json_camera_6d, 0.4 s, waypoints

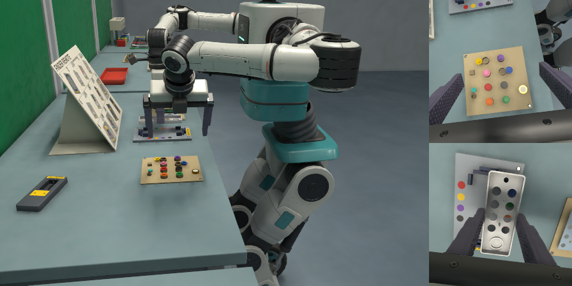R -184 -90 1282, -2 93 37, -14 -37 92, 53. L -95 -31 974, -9 58 81, 99 -4 14, 128. Base. Camera 1252, 2 -93 -37
{"right": {"position": [-0.184, -0.090, 1.282], "rotation": [-0.989, 0.036, -0.141, -0.144, -0.372, 0.917], "gripper": 0.053}, "left": {"position": [-0.095, -0.031, 0.974], "rotation": [-0.110, -0.816, 0.568, 0.990, -0.037, 0.139], "gripper": 0.128}, "base": [0.000, 0.000, 0.000]}

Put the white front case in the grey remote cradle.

{"right": {"position": [-0.178, -0.067, 1.260], "rotation": [-0.989, 0.034, -0.143, -0.145, -0.367, 0.919], "gripper": 0.051}, "left": {"position": [-0.094, -0.032, 0.974], "rotation": [-0.110, -0.817, 0.566, 0.990, -0.036, 0.139], "gripper": 0.128}, "base": [0.000, 0.000, 0.000]}
